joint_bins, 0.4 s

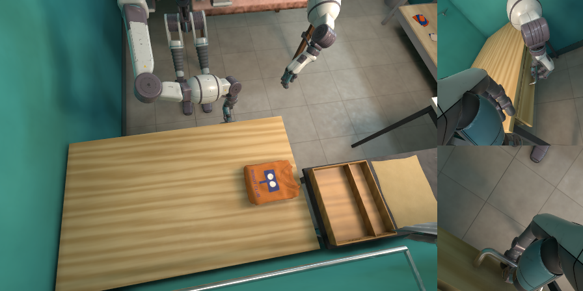R joints 100 4 -110 101 45 -79 -72, 589 180 693, 85 0 -53, -53 0 -85, 0, tips 23 53 151, 33 66 155, 6 63 152. L joints 112 105 -95 118 120 -48 -67, 491 514 923, 17 0 -99, -49 87 -8, 34, tips 21 -31 153, 30 -85 154, 5 -85 154. Torso joints 416. Base. Camera 1108 -4 1814, -32 8 -94, 16 99 3

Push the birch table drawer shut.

128 128 128 126 129 129 126 0 128 128 128 128 128 128 128 128 128 128 128 128 128 128 128 128 74 128 128 128 128 128 128 128 128 128 128 128 128 128
